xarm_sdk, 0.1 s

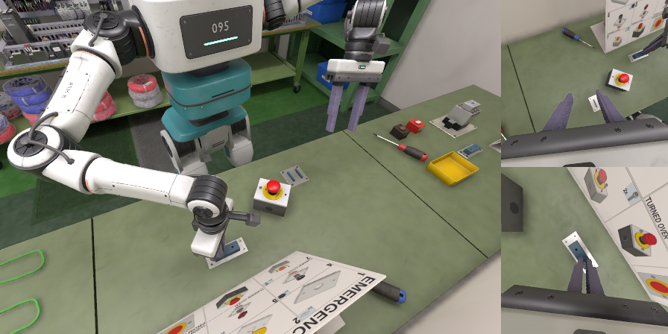R 493 -235 42, 0 0 -100, 64 -77 0, 8. L 462 187 251, 30 -23 -92, -40 -91 10, 58. Base. Camera 709 -307 638, -52 39 -76, 57 82 3
right.set_servo_cartesian([493.0, -234.9, 42.4, 179.8, -0.2, 39.9])
right.set_gripper_position(53)
left.set_servo_cartesian([462.0, 187.4, 251.0, 174.1, -21.6, -21.7])
left.set_gripper_position(382)
base.move(0.0, 0.0, 0.0)

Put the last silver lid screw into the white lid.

right.set_servo_cartesian([493.0, -234.9, 49.4, 179.8, -0.2, 39.9])
right.set_gripper_position(0)
base.move(-0.2, 0.0, 0.0)
